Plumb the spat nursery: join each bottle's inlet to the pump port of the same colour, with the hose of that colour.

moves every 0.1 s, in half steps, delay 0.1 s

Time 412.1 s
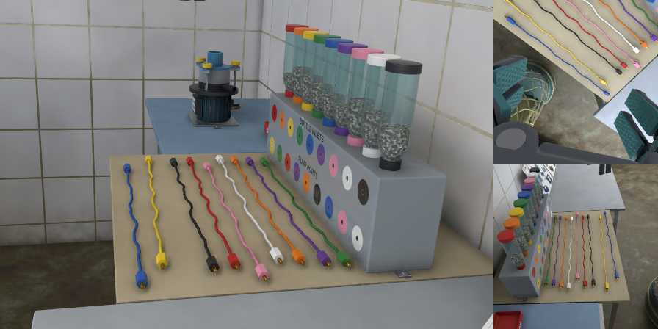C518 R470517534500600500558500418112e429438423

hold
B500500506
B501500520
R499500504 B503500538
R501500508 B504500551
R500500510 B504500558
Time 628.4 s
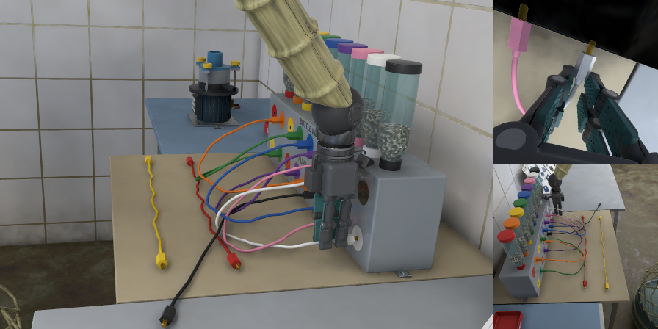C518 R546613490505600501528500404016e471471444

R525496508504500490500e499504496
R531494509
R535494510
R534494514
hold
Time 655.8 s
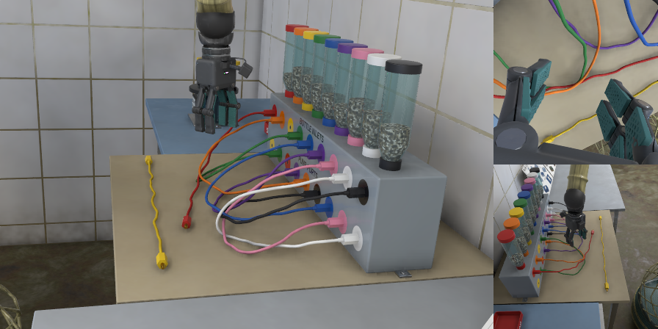C518 R489588576505600497437501422070e469435505

R476514425500536500500e491476482
R474516423500536500500e490478486
R474514423498538502500e490478488
R472516422498538502500e491482490
R474518425498538500500e493484495
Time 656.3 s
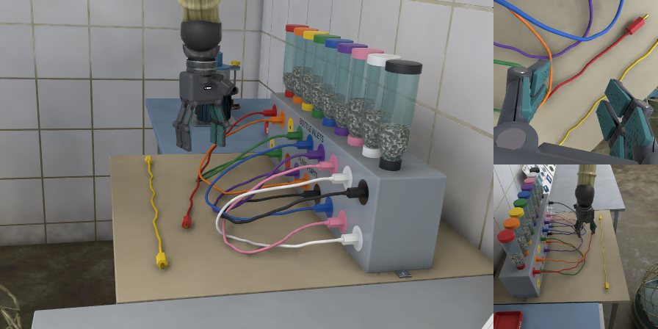C518 R482592555503600496414500449070e467429501

R474524425498538500500e488482524
R475532429500536500500e483482568
R476538437500536500500e480492598
R480546446498534502500e486512609
R485554457498530502500e493534602
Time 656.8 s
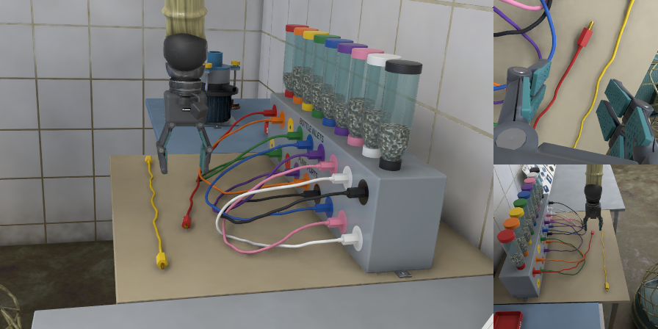C518 R475600535501600495402500482070e463425512

R494554473498518500500e501544581
R496550487e505546558
R497528495
R498508500
hold
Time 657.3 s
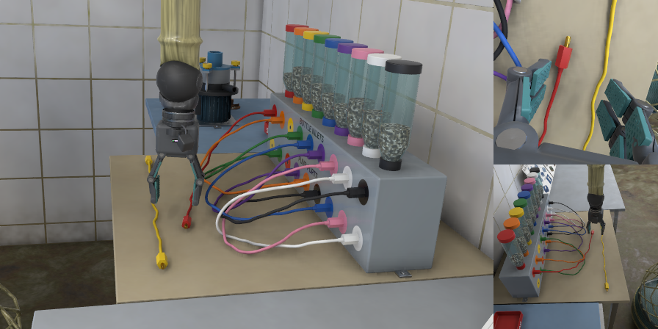C518 R473612528500600494400499496070e463435530

hold
hold
hold
R512508502500500500460
R524516502500500500460e512516488
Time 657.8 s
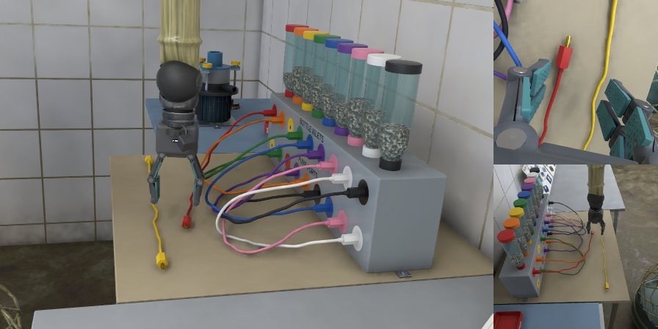C518 R473612528500600494400500496070e463435531

R528518501500500500464e512520488
R526518500
R514512502
R504508501
R500512500
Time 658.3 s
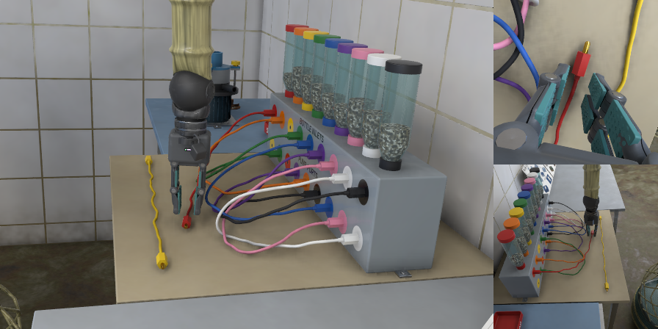C518 R479617528500600494400499496028e466439527

R500518500
R500522500
R498518500
R498510502
R500504502e498504514
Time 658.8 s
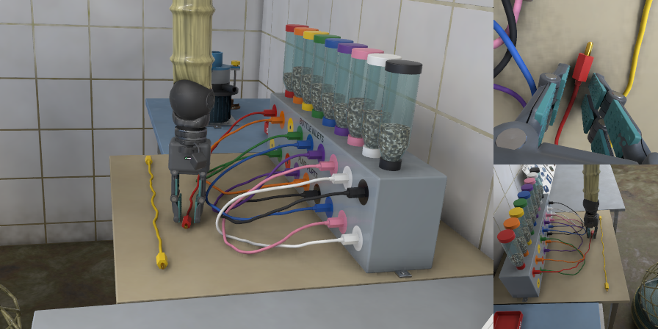C518 R479621528500600494400500496028e467444529

hold
hold
hold
R500500500500498500486
hold
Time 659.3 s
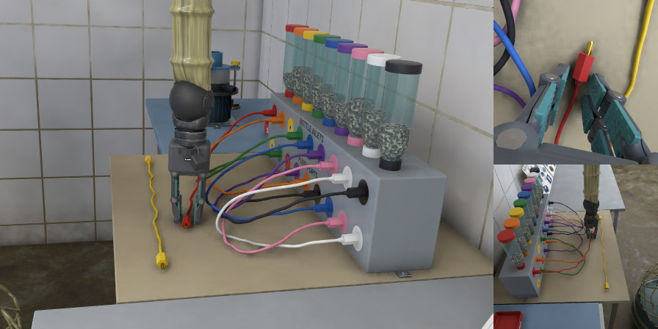C518 R479622529500600494400500496028e467444531

R500500500500500500500
hold
R500498500
R498482500
R498458500
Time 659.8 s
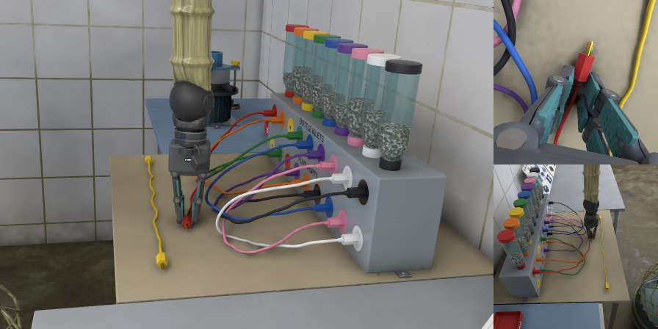C518 R479622529500600494400500495016e467444531

R500428500
R499408504500500500492
R502408514500494500492
R505422529500486500492
R509444546500476500492e482458477
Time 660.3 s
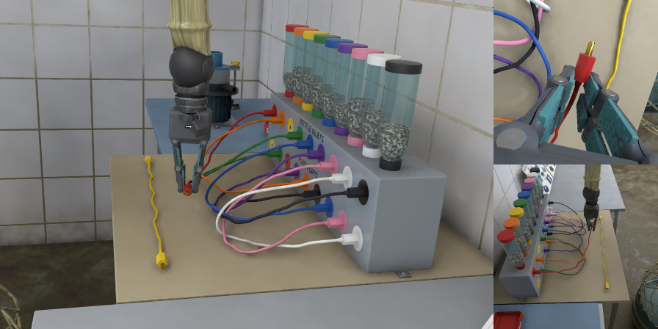C518 R479603530501600494400500494015e461427524

R511464558500468500492e490478486
R511478558500464502493e497492495
R509484554500464502500e498496500
R510488552500464500500e500500498
R508490552502464500500
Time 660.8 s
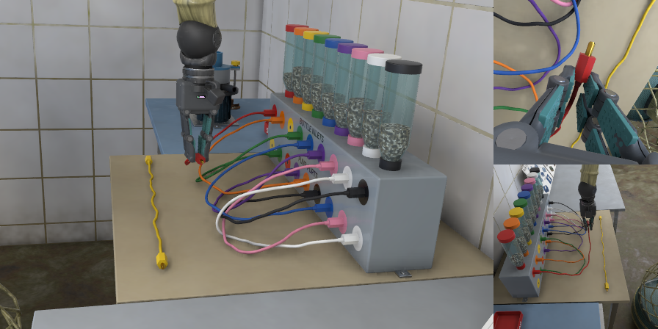C518 R482593544502600494406500466015e458420522

R506490550502464500500
R509492544502464500500
R509492542500464498500
R507492542500464498500
R509492542500464500500e513514484
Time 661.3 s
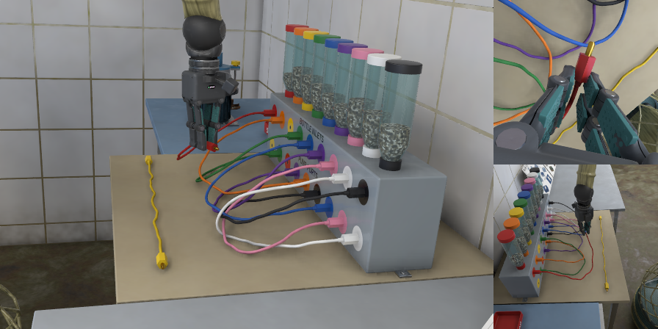C518 R484590556504600496423500436015e459421521

R510494540502464500500
R512496536502464500500
R512494536500464500500
R512492538500464500500
R514494539502464500500
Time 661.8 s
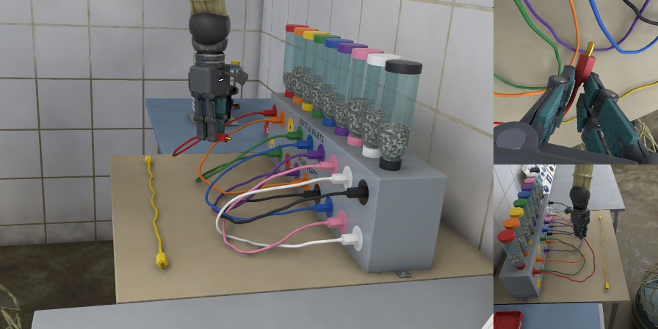C518 R487589567505600497449500414015e462425518

R518496537502464500500e517524481
R520496536500464500500e517526483
R522496536500464500500e517528484
R524500538500464498500e518532489
R530504539502464498500e520536491
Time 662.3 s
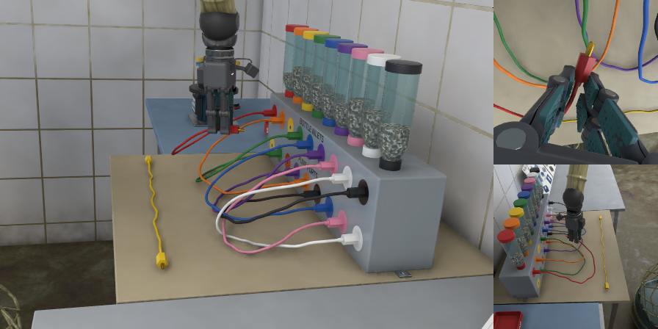C518 R492588577505600499482500402015e466431513

R536510538502464500500e521544495
R544516540500466500500e523554498
R552520541500470500500
R560532542502474498500
R563548539502480498500
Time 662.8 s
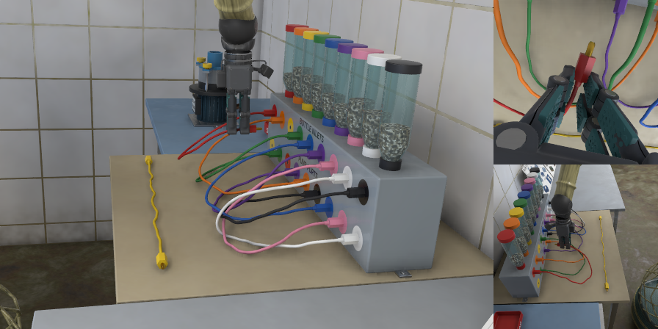C518 R503591588505600500514500401015e472444512

R547574524500488498500e519582521
R529588511500496498500e515578523
R516578503e509560522
R510552502e506544511
R504526501e503524505
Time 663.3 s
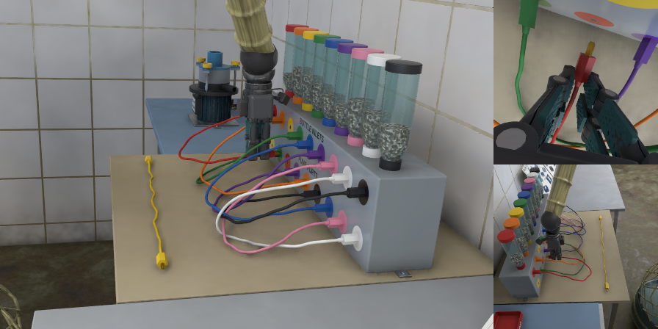C518 R514609593505600501524500403015e476465517

Re500504502
hold
hold
hold
hold
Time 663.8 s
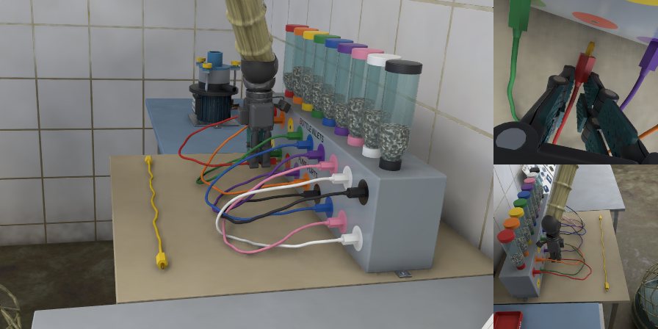C518 R515613594506600502524500403015e477468518

R508500503
R515500507
R513500506500498500500
R511500506
R510500504500500498500
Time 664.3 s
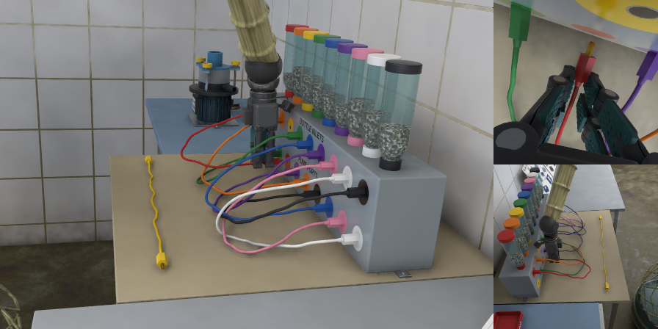C518 R517613594505600501524500403015e477469518

R510500504
R512500504
R513500504500500498500
R516498503501500496500
R522496504
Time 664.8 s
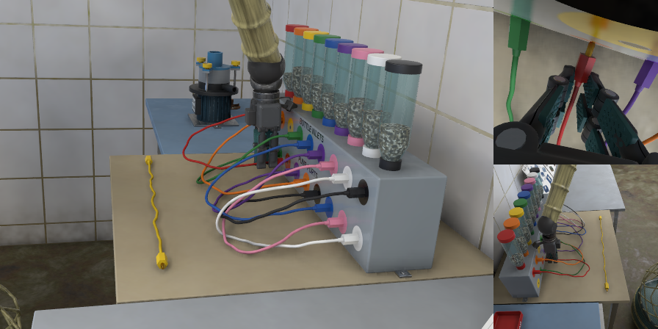C518 R519613595506600501524500403015e477470519

R528496505503500494500
R534496505503500492500
R539494506
R543492507
R543490507
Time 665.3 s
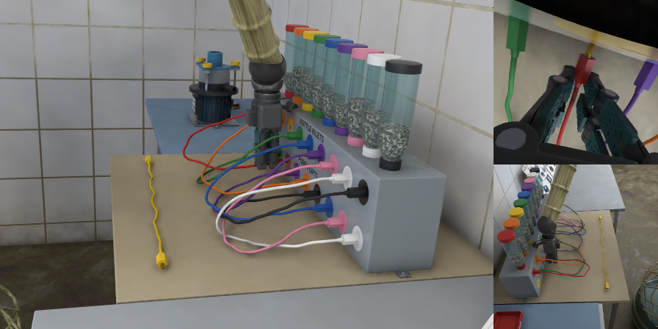C518 R520614595505600501525500403015e477472519

hold
hold
hold
R537488508
R537490508
R537490508
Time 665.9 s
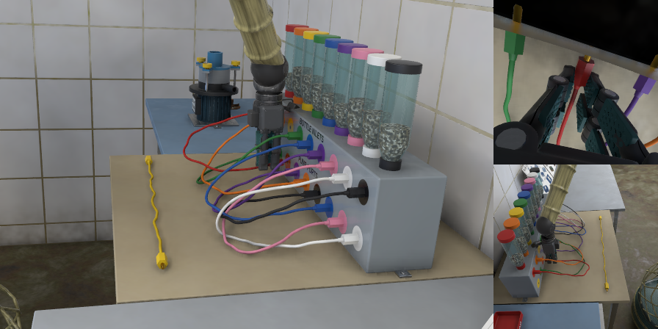C518 R521614595505600501525500403015e477473519

hold
hold
hold
R535488508
R535490508
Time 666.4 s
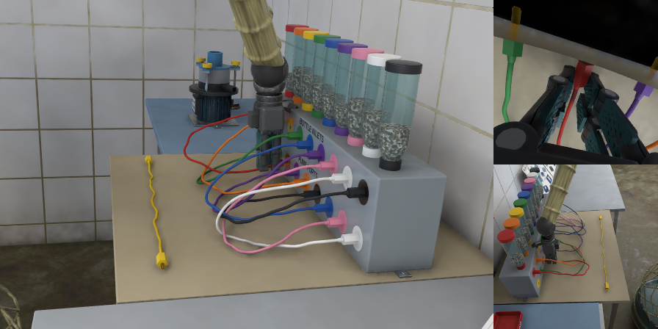C518 R521615595506600501525500403015e477473520

R534490505
hold
hold
hold
R527490506
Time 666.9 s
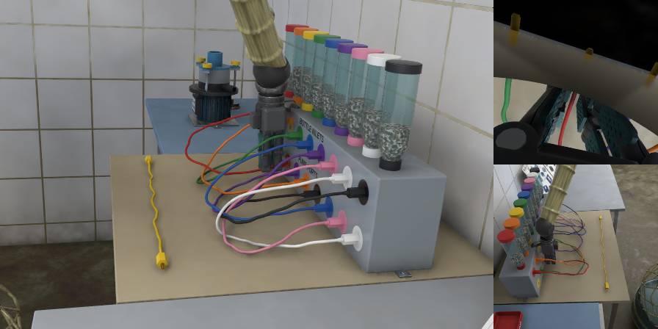C518 R522615596506600501525500403015e477474520

R529492507
hold
R529494507
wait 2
R520488503e498484498
R510482502e499476496
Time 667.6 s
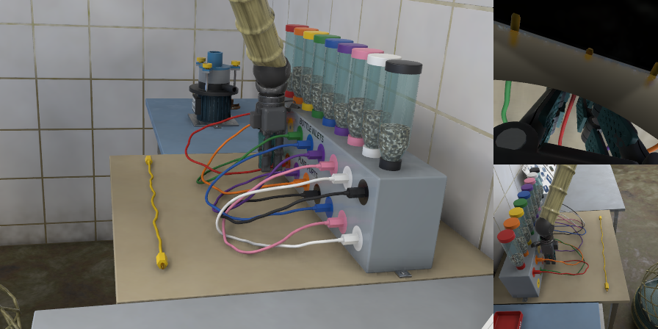C518 R522615596505600501525500403015e477475520

R506482501
R504482501503502492510
R504482501503502492509
R502486500
hold
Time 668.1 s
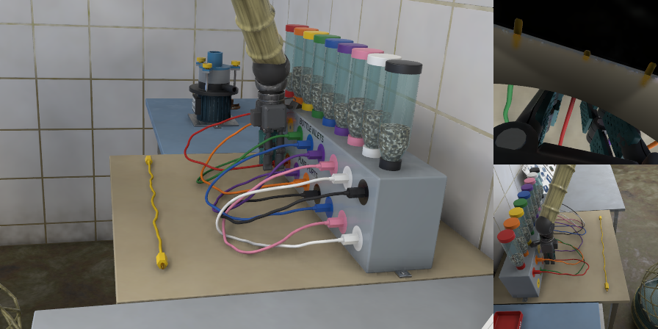C518 R523613596508600502524500403024e477472519

R498502500
R485502495
R471498493
R476498496
R492498501
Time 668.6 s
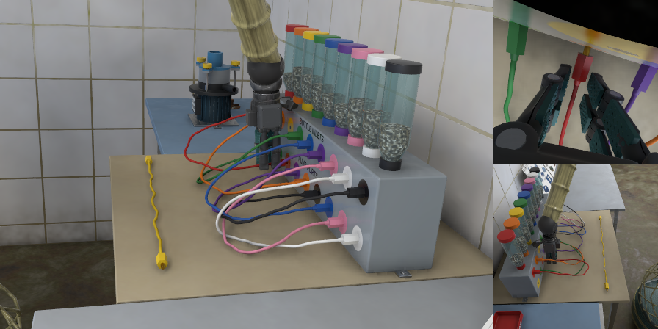C518 R520613595509600503524500403024e477469519

hold
R500500500498500502488
hold
R498498500500500500500
hold
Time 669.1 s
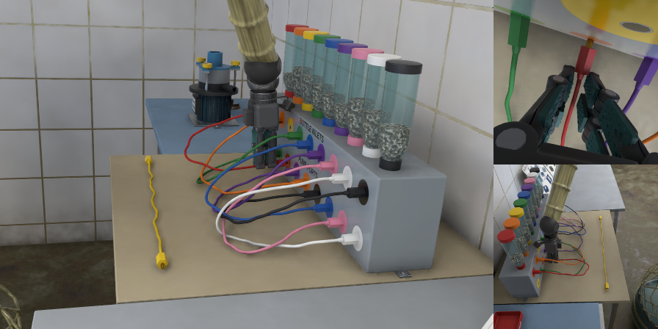C518 R519613595509600502524500403016e476468520

R500500500
R504500503
R510502504
R513504504
R517504505
